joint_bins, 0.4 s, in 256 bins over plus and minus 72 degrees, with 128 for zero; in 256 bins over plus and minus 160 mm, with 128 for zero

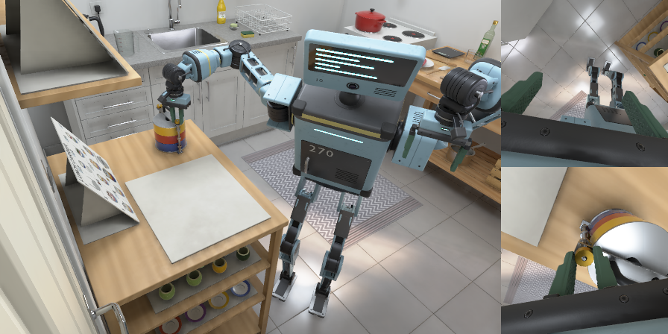R joints 89 132 -74 106 -75 84 -34, 140 -673 171, 0 0 -100, 17 -99 0, 24. L joints 18 140 40 105 147 -97 41, 341 266 434, 0 0 -100, 0 -100 0, 110. Torso joints 440. Base. Camera 1235 118 970, -73 -29 -62, -41 91 6

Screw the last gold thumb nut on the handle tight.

119 130 130 128 133 122 212 0 128 128 128 128 128 128 128 255 128 128 128 128
